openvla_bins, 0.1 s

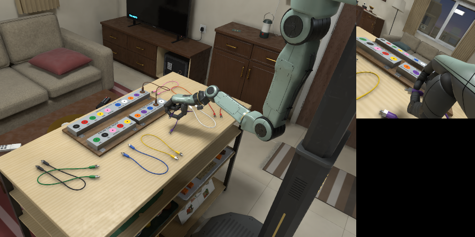R -38 -13 1486, -46 74 49, -80 -58 12, 0, tips 23 42 129, 25 67 131, 8 54 76, -14 52 68. Base. Camera 931, 9 -81 -58

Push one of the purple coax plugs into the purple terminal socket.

123 123 127 141 124 125 0 128 128 128 127 127 128 128 128 128 128 128 128 128 128 128
